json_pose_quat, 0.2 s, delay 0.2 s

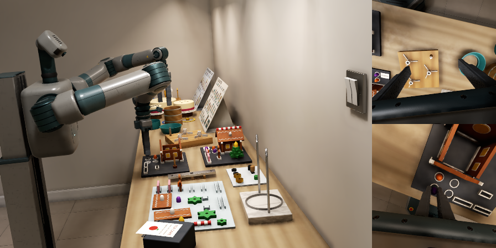R 427 119 51, 0 -1 -100, 21 -98 1, 16. L 553 451 226, 0 0 -100, -28 96 0, 128. Base. Camera 411 -1873 643, 10 97 -23, 99 -13 -8
{"right": {"position": [0.427, 0.119, 0.051], "rotation": [0.003, 0.995, 0.104, -0.002], "gripper": 0.016}, "left": {"position": [0.553, 0.451, 0.226], "rotation": [0.001, 0.140, -0.990, 0.001], "gripper": 0.128}, "base": [0.000, 0.000, 0.000]}

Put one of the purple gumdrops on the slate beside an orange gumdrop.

{"right": {"position": [0.427, 0.119, 0.050], "rotation": [0.001, 0.994, 0.105, 0.000], "gripper": 0.015}, "left": {"position": [0.553, 0.451, 0.225]}, "base": [0.000, 0.000, 0.001]}
